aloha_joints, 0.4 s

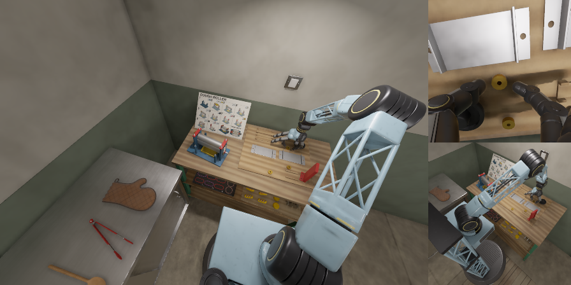R joints 22 58 17 85 -21 41 -74, 806 -127 906, -1 1 -100, 22 98 0, 44, tips 0 -35 176, 30 125 157, 0 32 178, -30 124 157. Torso joints 631. Base. Head 17 52. Camera 13 248 1775, 59 17 -79, 29 -96 1
[0.388, 1.009, 0.305, 1.480, -0.369, 0.721, -1.290, 0.29, 0.000, -0.035, 0.176, 0.030, 0.125, 0.157, 0.000, 0.032, 0.178, -0.030, 0.124, 0.157, 0.631, 0.000, 0.000, 0.000, 0.289, 0.901]

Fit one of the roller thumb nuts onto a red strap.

[0.385, 1.023, 0.300, 1.480, -0.373, 0.707, -1.287, 0.29, 0.000, -0.035, 0.176, 0.030, 0.124, 0.157, 0.000, 0.033, 0.178, -0.030, 0.125, 0.157, 0.631, 0.000, 0.000, 0.000, 0.287, 0.901]
